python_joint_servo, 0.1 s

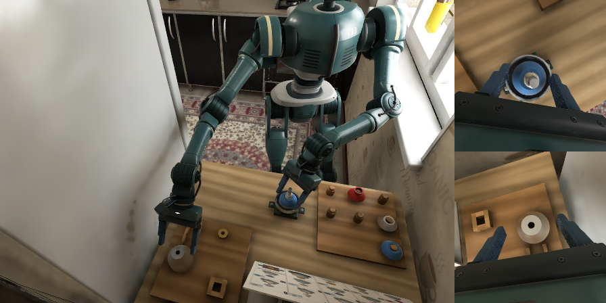R joints 52 40 -22 46 -143 58 7, 660 -557 100, 58 -22 -79, -35 -94 0, 88. L joints 63 -13 -73 56 -128 65 6, 517 -203 68, 25 -39 -88, -86 -51 -2, 70. Torso joints 436. Base. Camera 987 -394 820, -68 0 -73, 6 100 -6
right.servo_j([0.914, 0.704, -0.380, 0.803, -2.498, 1.009, 0.129])
right.gripper.move(0.088)
left.servo_j([1.098, -0.220, -1.282, 0.981, -2.231, 1.129, 0.098])
left.gripper.move(0.070)
torso.move(0.436)
base.move(0.000, 0.000, 0.000)

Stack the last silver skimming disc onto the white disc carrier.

left.servo_j([1.104, -0.214, -1.279, 0.998, -2.229, 1.140, 0.105])
